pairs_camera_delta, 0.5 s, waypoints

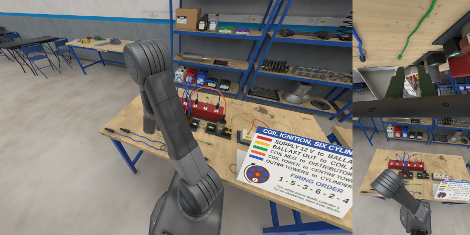R 58 87 738, 82 41 40, 3 -73 69, 22. Base. Head 22 44. Camera 658, 0 -72 -70

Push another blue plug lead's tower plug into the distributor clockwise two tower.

position x=+55 y=+84 z=-87 rotation rx=+1.7 ry=+7.0 rz=+28.3 grip=+8 | base forward=+0 left=+0 turn_left=+0.0
